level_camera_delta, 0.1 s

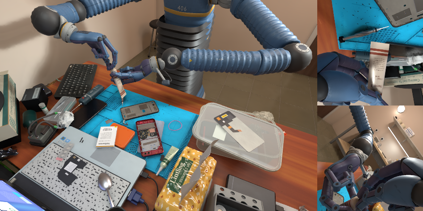R -181 346 579, 42 89 -19, 91 -42 3, 1, tips 15 35 144, 24 52 143, 6 51 142, -9 34 62. L -165 382 567, -87 -23 -44, 43 -79 -44, 20, tips 16 -20 145, 24 -59 141, 6 -51 143, -9 -36 58. Camera 521, 1 69 72, 100 -1 0

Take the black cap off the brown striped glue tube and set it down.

R501500498483463509499t500503500i500498499m500499499r500500500 L500500500500500500485t498494500i500500500m499507496r500500500
